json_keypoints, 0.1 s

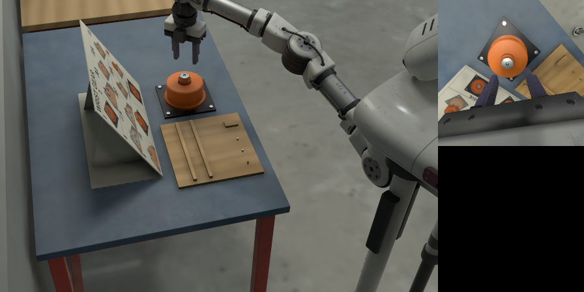R 899 123 165, 0 0 -100, -88 -47 0, 50. Base. Camera -318 1000 1208, 56 -47 -68, -63 -78 2
{"arm": {"points": [899.0, 123.1, 285.1, 930.3, 139.2, 165.1, 868.4, 106.3, 165.0]}, "base": [0.0, 0.0, 0.000]}

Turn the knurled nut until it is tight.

{"arm": {"points": [881.0, 120.1, 323.4, 912.2, 135.9, 203.4, 850.3, 103.1, 203.5]}, "base": [0.0, 0.2, 0.000]}
